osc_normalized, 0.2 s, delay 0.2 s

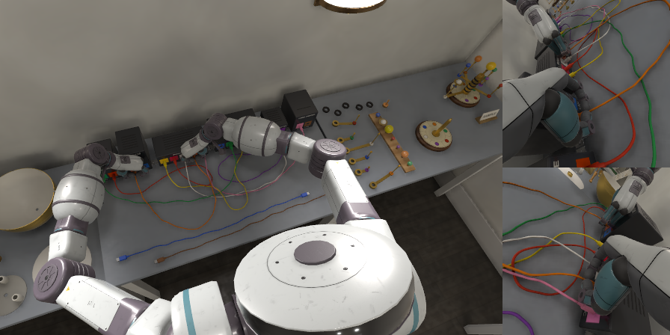R 759 79 37, 13 -5 -99, 5 100 -4, 0, tips 27 47 133, 28 68 136, 9 55 84. L 761 344 37, 14 8 -99, -6 100 7, 0, tips 29 -48 133, 32 -67 135, 9 -56 79. Base. Camera 52 148 1269, 42 -21 -88, -33 -94 7

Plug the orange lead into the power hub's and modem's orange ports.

[-0.031, 0.002, -0.006, 0.000, 0.000, 0.000, 1.00, -0.004, 0.008, -0.007, 0.001, -0.011, -0.006, 0.000, 0.000, -0.007, -0.026, 0.001, -0.002, 0.000, 0.000, 0.000, 1.00, 0.000, 0.000, 0.000, 0.000, 0.000, 0.000, 0.000, 0.000, 0.000, 0.003, 0.000, -0.001]
